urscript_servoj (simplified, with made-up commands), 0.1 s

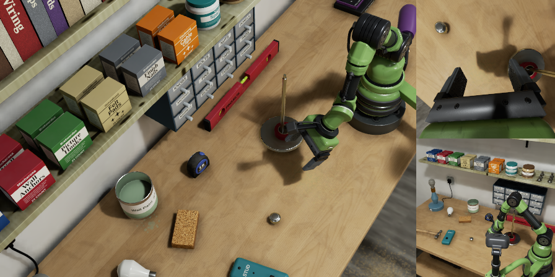R joints -20 40 125 77 -27 -41, 327 50 116, 47 -22 -86, -13 -97 18, 84. Camera 857 602 1179, -26 -55 -79, -84 53 -9
servoj([-0.3508, 0.7027, 2.1824, 1.3430, -0.4680, -0.7155])
rq_move(26)

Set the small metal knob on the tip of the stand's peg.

servoj([-0.2964, 0.7719, 1.9441, 1.3024, -0.1983, -1.1278])
